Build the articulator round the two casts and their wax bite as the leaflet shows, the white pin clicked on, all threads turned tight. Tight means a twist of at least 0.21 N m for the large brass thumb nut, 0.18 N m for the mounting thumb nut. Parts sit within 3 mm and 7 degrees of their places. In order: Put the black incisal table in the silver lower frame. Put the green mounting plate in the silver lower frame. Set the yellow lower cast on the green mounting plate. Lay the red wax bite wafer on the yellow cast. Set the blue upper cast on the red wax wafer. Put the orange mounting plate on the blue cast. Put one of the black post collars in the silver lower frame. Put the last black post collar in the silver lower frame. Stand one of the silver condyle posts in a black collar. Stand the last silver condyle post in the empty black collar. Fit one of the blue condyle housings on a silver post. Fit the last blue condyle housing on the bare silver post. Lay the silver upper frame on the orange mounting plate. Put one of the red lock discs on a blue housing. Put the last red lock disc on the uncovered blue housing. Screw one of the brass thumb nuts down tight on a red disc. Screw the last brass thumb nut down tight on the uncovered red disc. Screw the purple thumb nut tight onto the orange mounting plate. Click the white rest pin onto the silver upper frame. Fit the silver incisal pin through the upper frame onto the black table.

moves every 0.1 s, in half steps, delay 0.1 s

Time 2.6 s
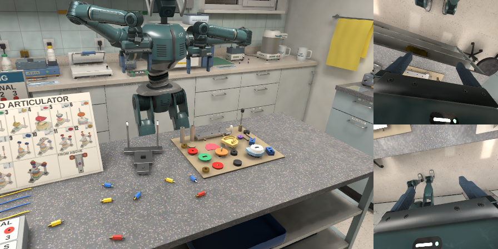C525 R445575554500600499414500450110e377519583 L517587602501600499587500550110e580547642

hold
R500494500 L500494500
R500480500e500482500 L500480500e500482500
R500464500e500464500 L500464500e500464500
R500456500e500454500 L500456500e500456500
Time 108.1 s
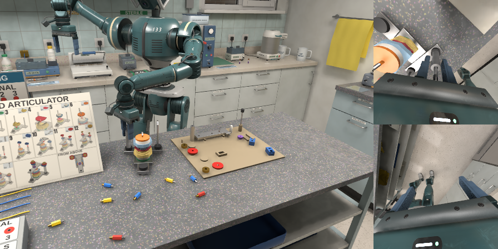C525 R355565590499600500408500539110e337509662 L443628496500600500428499570029e506565536

L500426500
L500396500
L500394502
L506402501
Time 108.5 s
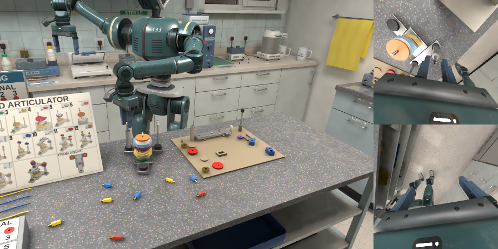C525 R355565590499600500408500539110e337509662 L443612496500600500428500570029e508559535

L517426507500500498506
L538454514
L557478525502498500500
L586504536
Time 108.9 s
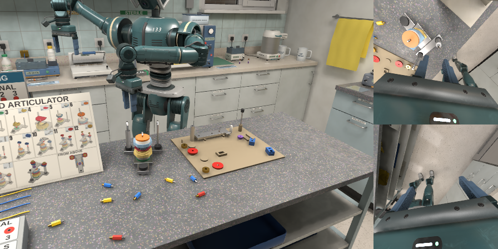C525 R355565590499600500408500539110e337509662 L450598499500600500428500569035e516552535

L607518543
L616524548
L618526551500498500500
L618528551
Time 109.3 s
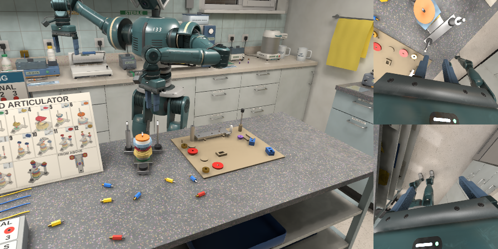C525 R355565590499600500408500539110e337509662 L470602507500600500428500569035e535554539

L618528549
L616526548502498498500
L610526546
L593532539
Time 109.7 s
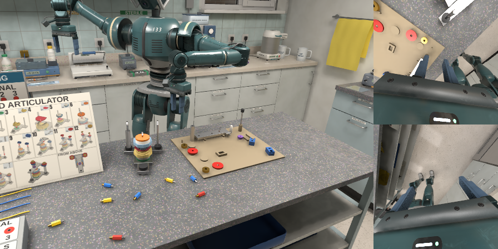C525 R355565590499600500408500539110e337509662 L495607517500600500426500568035e559555552

L572540531
L546554519
L525564510
L512558504
